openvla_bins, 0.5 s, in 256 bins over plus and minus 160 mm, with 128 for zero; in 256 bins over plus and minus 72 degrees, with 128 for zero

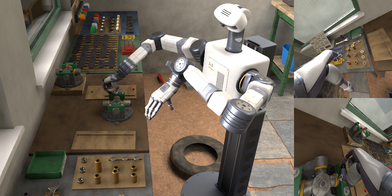R -211 -26 1917, -1 85 52, -86 -27 43, 5, tips 12 33 107, 19 61 109, 7 45 63, -11 43 56, -22 42 51. L 54 57 1406, -1 85 53, 90 -23 38, 96, tips 15 12 123, 21 -106 124, 4 -106 125, -13 -107 122, -28 -104 102. Base. Camera 1085, 1 -85 -52

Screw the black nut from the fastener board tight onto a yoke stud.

129 128 127 128 158 146 0 129 128 128 128 129 128 128 128 128 128 128 128 128 128 128 128 128 128 128 128 128 255 128 128 128 128 128 128 128 128 128 128 128 128 128 128 128 128 128 128
